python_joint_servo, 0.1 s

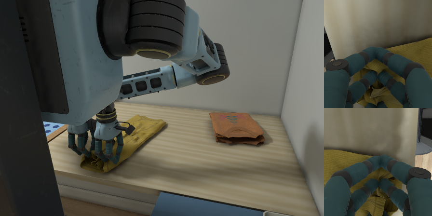R joints 67 21 -111 123 -125 79 116, 236 -22 38, 0 0 -100, -99 10 0, 0, tips 18 -1 131, 19 7 133, -19 9 133, -19 -7 133. L joints 67 35 -112 130 -127 77 96, 248 82 38, 0 0 -100, 99 -11 0, 0, tips 18 2 131, 19 -7 133, -19 -8 132, -19 8 131. Torso joints 756. Base. Camera -328 -364 465, 89 27 -38, 28 -96 -2
right.servo_j([1.167, 0.362, -1.936, 2.145, -2.176, 1.387, 2.016])
right.gripper.move(0.000)
right.move_thumb(0.018, -0.001, 0.131)
right.move_index(0.019, 0.007, 0.133)
right.move_middle(-0.019, 0.009, 0.133)
right.move_ring(-0.019, -0.007, 0.133)
left.servo_j([1.176, 0.613, -1.950, 2.261, -2.223, 1.346, 1.682])
left.gripper.move(0.000)
left.move_thumb(0.018, 0.002, 0.131)
left.move_index(0.019, -0.007, 0.133)
left.move_middle(-0.019, -0.008, 0.132)
left.move_ring(-0.019, 0.008, 0.131)
torso.move(0.756)
base.move(0.000, 0.000, 0.000)

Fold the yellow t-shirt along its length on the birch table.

right.servo_j([1.145, 0.356, -1.956, 2.123, -2.206, 1.370, 2.018])
right.move_thumb(0.018, 0.029, 0.109)
right.move_index(0.019, -0.037, 0.094)
right.move_middle(-0.019, -0.037, 0.094)
right.move_ring(-0.019, 0.037, 0.094)
left.servo_j([1.152, 0.607, -1.968, 2.237, -2.256, 1.328, 1.684])
left.move_thumb(0.019, -0.029, 0.109)
left.move_index(0.019, 0.038, 0.093)
left.move_middle(-0.019, 0.035, 0.095)
left.move_ring(-0.019, -0.035, 0.096)
